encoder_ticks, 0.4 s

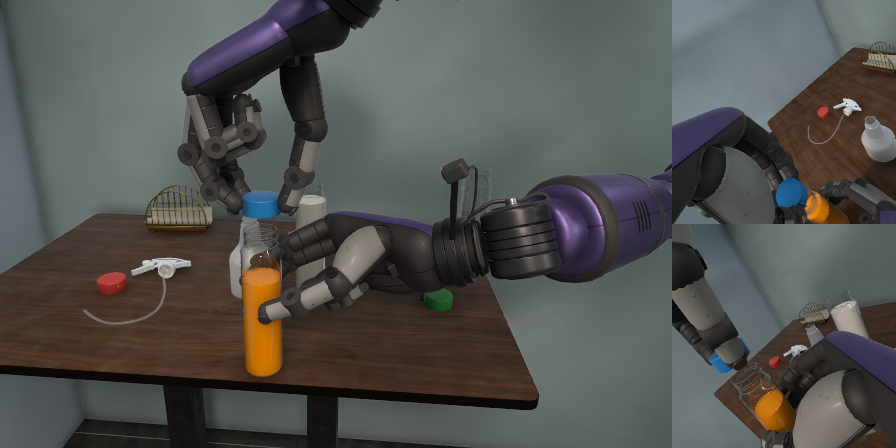R joints 38 -10 -79 74 -31 -52 146, 680 432 115, 31 85 -42, 94 -35 0, 46, tips 27 45 217, 42 117 219, 10 118 219, -17 75 98, -39 73 89. L joints 106 59 -115 126 51 -86 110, 681 440 262, 0 0 -100, -80 -60 0, 38, tips 27 -46 217, 43 -110 219, 11 -110 218, -18 -74 99, -39 -74 89. Torso joints 492. Camera 172 771 451, 69 -63 -36, -67 -74 2
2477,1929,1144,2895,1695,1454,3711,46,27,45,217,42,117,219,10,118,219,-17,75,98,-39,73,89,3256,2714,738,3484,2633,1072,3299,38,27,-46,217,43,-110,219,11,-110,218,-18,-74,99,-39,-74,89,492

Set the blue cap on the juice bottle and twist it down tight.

2477,1929,1144,2895,1695,1454,3711,31,29,81,206,40,99,214,10,100,213,-17,75,97,-38,73,89,3228,2711,733,3472,2606,1086,3307,24,29,-82,206,39,-92,213,10,-95,211,-18,-75,98,-38,-74,89,491
